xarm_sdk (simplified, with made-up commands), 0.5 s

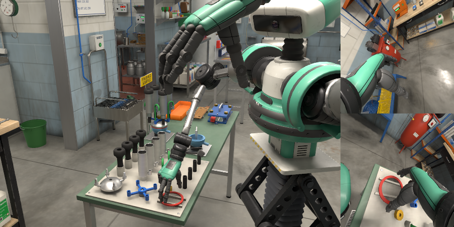R 359 -183 43, -1 0 -100, 67 74 -1, 96, tips 15 -12 123, 23 106 124, 6 106 125, -10 40 67, -22 39 60. L 382 458 669, 0 1 -100, -100 0 0, 96, tips 15 12 123, 21 -106 124, 4 -106 125, -13 -107 122, -28 -104 102. Base. Camera 486 902 780, -11 -94 -34, -99 11 -1
right.set_servo_cartesian([359.3, -183.3, 43.3, -179.5, -0.2, 138.1])
right.set_gripper_position(850)
right.move_thumb(15.1, -12.3, 123.0)
right.move_index(23.3, 105.5, 124.3)
right.move_middle(5.9, 106.3, 125.3)
right.move_ring(-9.8, 39.9, 66.7)
right.move_little(-21.6, 38.8, 59.9)
left.set_servo_cartesian([381.5, 458.1, 668.6, 179.9, 0.3, -90.1])
left.set_gripper_position(850)
left.move_thumb(15.0, 12.0, 123.1)
left.move_index(21.1, -105.7, 124.2)
left.move_middle(4.0, -106.2, 125.3)
left.move_ring(-12.6, -106.9, 121.5)
left.move_little(-28.2, -104.4, 102.2)
base.move(0.0, 0.0, 0.0)

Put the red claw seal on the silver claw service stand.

right.set_servo_cartesian([362.2, -181.4, 20.8, -179.5, -0.2, 138.1])
right.move_thumb(14.9, -12.0, 123.1)
right.move_index(22.6, 105.7, 124.2)
right.move_middle(5.5, 106.3, 125.3)
right.move_ring(-9.8, 39.9, 66.4)
right.move_little(-21.4, 38.7, 59.8)
left.set_servo_cartesian([381.8, 458.2, 668.5, 179.9, 0.3, -90.1])
base.move(0.0, 0.1, 0.0)
